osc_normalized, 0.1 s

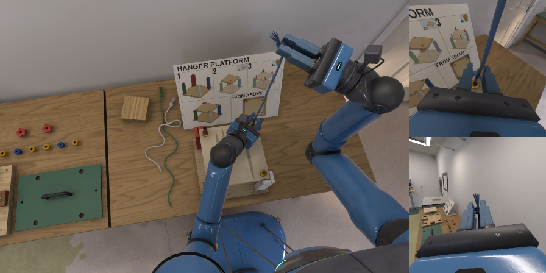R 501 -46 1487, 56 81 17, 77 -58 26, 14. L 510 -59 1075, 60 -67 -44, -74 -67 -1, 25. Base. Camera 175 172 1940, 33 -5 -94, -16 -99 -1

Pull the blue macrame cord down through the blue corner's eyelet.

[0.000, 0.000, 0.000, 0.000, 0.000, 0.000, 0.76, 0.001, -0.001, 0.132, 0.000, 0.000, 0.000, 0.47, 0.000, 0.000, 0.000]
